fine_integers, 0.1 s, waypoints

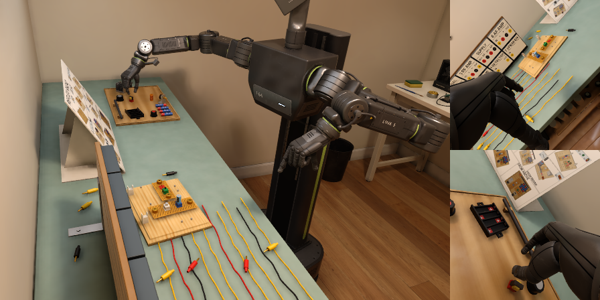R 380 -608 71, 0 1 -100, 97 26 0, 13, tips 13 22 104, 13 57 105, 5 37 62, -8 34 55, -18 33 50. L 379 360 182, 0 0 -100, -91 42 0, 60, tips 13 11 103, 13 -88 104, 5 -36 62, -9 -33 56, -18 -33 51. Base. Camera 1073 869 679, -57 -66 -48, -78 62 8
38048,-60767,7107,-19088,-24890,-105,1265,1264,2171,10435,1252,5741,10513,529,3652,6194,-842,3360,5534,-1822,3300,4959,37854,35993,18184,-16902,26476,-39,6018,1259,1069,10313,1278,-8790,10421,536,-3628,6220,-859,-3339,5567,-1833,-3291,5056,0,0,0

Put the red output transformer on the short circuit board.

36677,-64762,5616,-18824,-25126,125,1281,1282,2223,10473,1185,5863,10516,524,3662,6215,-843,3361,5538,-1805,3301,4969,37872,36071,18142,-16901,26468,-75,5965,1322,1004,10345,1282,-8919,10372,541,-3611,6272,-834,-3340,5601,-1818,-3290,5048,29,37,1
